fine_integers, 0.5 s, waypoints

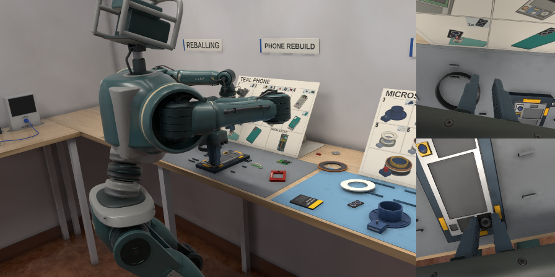R 283 80 854, 1 0 -100, 30 -95 0, 20. L 453 274 907, 0 0 -100, 14 -99 0, 22. Base. Camera -275 -1151 1380, 38 87 -31, 90 -42 -8
28289,8044,85424,31014,4746,105,1981,45338,27432,90716,31306,2262,-13,2180,0,0,0

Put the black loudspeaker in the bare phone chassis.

28295,8050,85343,31046,4511,99,3480,45340,27432,90713,31305,2261,-12,2180,25,19,-1
